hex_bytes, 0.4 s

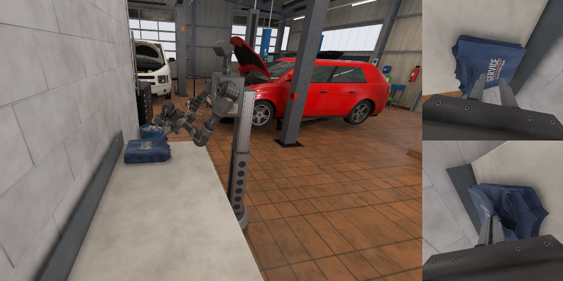R -371 667 1601, -78 52 -35, 52 85 12, 4. L -371 540 1368, -44 88 17, -89 -40 -21, 30. Base. Camera 805, 2 40 91, 100 -4 0

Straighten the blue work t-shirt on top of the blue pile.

8278F8831800800800F0F800800800800800800B9E800800800
